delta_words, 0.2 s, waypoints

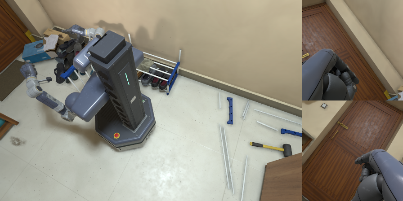R -665 907 1068, -84 54 8, -54 -84 5, 72, tips 15 -12 123, 15 106 124, 6 44 74, -10 40 67, -21 39 60. L -860 906 784, -38 54 75, 25 84 -48, 0, tips 21 -44 81, 17 -48 124, 7 -43 74, -10 -40 66, -23 -39 60. Base. Camera 1586, -5 88 48, 100 5 0

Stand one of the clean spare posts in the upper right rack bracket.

R left 1 down 1 open 1t500500500i500500500m500500500r500500500l500500500 L left 1 down 1t500500501i500501499m500500500r500500501l500500500 B492496486
